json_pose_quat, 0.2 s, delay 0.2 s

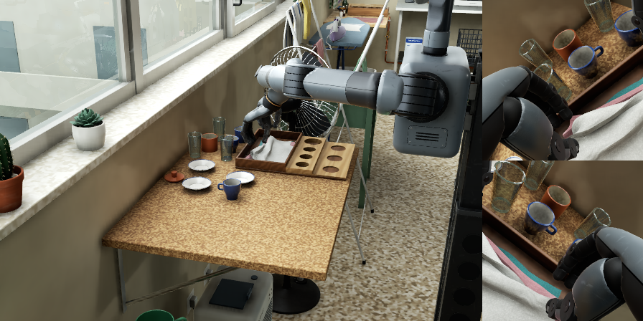R 583 -343 89, -9 2 -100, 99 7 -9, 23, tips 17 27 123, 25 67 125, 6 67 125, -14 67 121. L 579 -179 91, -8 -3 -100, -100 4 7, 23, tips 17 -27 123, 25 -67 125, 6 -67 124, -14 -67 121. Base. Camera 91 1618 794, 27 -88 -39, -96 -29 0
{"right": {"position": [0.583, -0.343, 0.089], "rotation": [0.042, -0.680, -0.731, 0.023], "gripper": 0.023, "thumb": [0.017, 0.027, 0.123], "index": [0.025, 0.067, 0.125], "middle": [0.006, 0.067, 0.125], "ring": [-0.014, 0.067, 0.121]}, "left": {"position": [0.579, -0.179, 0.091], "rotation": [0.038, 0.693, -0.720, -0.016], "gripper": 0.023, "thumb": [0.017, -0.027, 0.123], "index": [0.025, -0.067, 0.125], "middle": [0.006, -0.067, 0.124], "ring": [-0.014, -0.067, 0.121]}, "base": [0.000, 0.000, 0.000]}

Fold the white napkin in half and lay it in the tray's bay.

{"right": {"position": [0.581, -0.343, 0.104], "rotation": [0.043, -0.680, -0.732, 0.024], "gripper": 0.024, "thumb": [0.017, 0.027, 0.124]}, "left": {"position": [0.577, -0.179, 0.105], "rotation": [0.038, 0.693, -0.720, -0.017], "thumb": [0.016, -0.027, 0.123], "middle": [0.006, -0.067, 0.125], "ring": [-0.015, -0.066, 0.121]}}
